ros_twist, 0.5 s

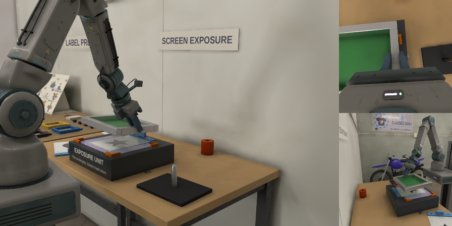R 522 200 162, 51 8 -86, 12 -99 -2, 22. Camera -105 -836 446, 59 79 -19, 80 -60 1

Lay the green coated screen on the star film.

twist: {linear: {x: -0.034, y: -0.006, z: -0.048}, angular: {x: 0.00, y: 0.00, z: -0.01}}
gripper: {position: 0.000}
